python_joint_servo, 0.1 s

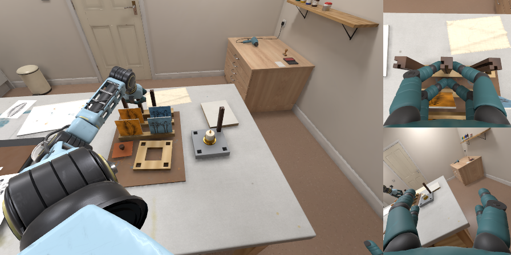R joints -27 25 16 141 79 -46 73, 425 -168 246, 72 68 -16, 57 -70 -43, 112, tips 19 -66 131, 19 66 131, -19 66 131, -19 -66 131. L joints -7 56 31 80 36 -70 116, 417 725 133, 36 46 -81, 78 -62 0, 11, tips 18 13 130, 19 -14 130, -19 -5 129, -19 5 128. Torso joints 789. Base. Head 45 45. Camera 110 59 622, 51 50 -70, 70 -71 0
right.servo_j([-0.478, 0.429, 0.277, 2.466, 1.386, -0.810, 1.275])
right.gripper.move(0.112)
right.move_thumb(0.019, -0.066, 0.131)
right.move_index(0.019, 0.066, 0.131)
right.move_middle(-0.019, 0.066, 0.131)
right.move_ring(-0.019, -0.066, 0.131)
left.servo_j([-0.129, 0.975, 0.547, 1.401, 0.635, -1.225, 2.031])
left.gripper.move(0.011)
left.move_thumb(0.018, 0.013, 0.130)
left.move_index(0.019, -0.014, 0.130)
left.move_middle(-0.019, -0.005, 0.129)
left.move_ring(-0.019, 0.005, 0.128)
torso.move(0.789)
base.move(0.000, 0.000, 0.000)
head.move(0.780, 0.779)

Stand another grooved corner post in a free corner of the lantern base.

right.servo_j([-0.479, 0.429, 0.277, 2.466, 1.387, -0.810, 1.274])
left.servo_j([-0.127, 0.998, 0.575, 1.428, 0.650, -1.276, 2.029])
left.gripper.move(0.000)
left.move_thumb(0.019, -0.008, 0.119)
left.move_index(0.019, 0.019, 0.110)
left.move_middle(-0.019, 0.022, 0.109)
left.move_ring(-0.019, -0.022, 0.109)
head.move(0.779, 0.779)
